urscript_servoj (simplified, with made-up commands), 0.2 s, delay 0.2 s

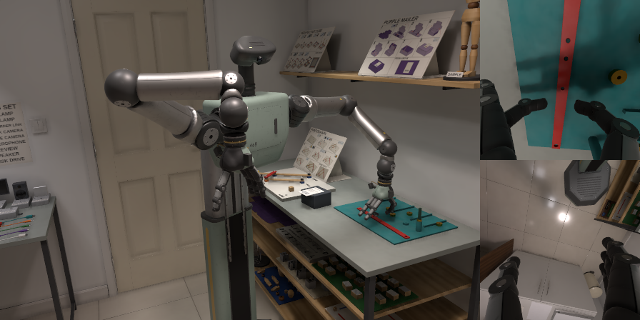R joints 163 60 -142 129 -85 33 55, 380 -347 418, 0 -1 -100, 0 100 -1, 126, tips 0 -75 145, 23 74 147, 0 74 147, -23 74 147. L joints 49 90 -87 99 -54 -3 -16, 317 554 48, -2 -4 -100, 39 92 -4, 38, tips 0 30 129, 23 -100 131, 0 -26 130, -23 -101 131. Torso joints 836. Base. Camera 1135 -980 800, -73 63 -27, 66 75 -5
right: servoj([2.8423, 1.0540, -2.4761, 2.2601, -1.4757, 0.5698, 0.9637])
right: rq_move(0)
right: set_thumb([0.000, -0.075, 0.145])
right: set_index([0.023, 0.074, 0.147])
right: set_middle([0.000, 0.074, 0.147])
right: set_ring([-0.023, 0.074, 0.147])
left: servoj([0.8622, 1.5627, -1.5143, 1.7199, -0.9374, -0.0575, -0.2789])
left: rq_move(179)
left: set_thumb([0.000, 0.030, 0.129])
left: set_index([0.023, -0.100, 0.131])
left: set_middle([0.000, -0.026, 0.130])
left: set_ring([-0.023, -0.101, 0.131])
set_torso([0.836])
set_base([0.000, 0.000, 0.0000])

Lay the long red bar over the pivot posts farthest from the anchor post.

left: servoj([0.8512, 1.5468, -1.5213, 1.7039, -0.9188, -0.0588, -0.2867])
left: rq_move(181)
left: set_thumb([0.000, 0.028, 0.129])
left: set_index([0.023, -0.103, 0.129])
left: set_middle([0.000, -0.026, 0.131])
left: set_ring([-0.023, -0.102, 0.130])
set_base([0.000, 0.000, -0.0005])
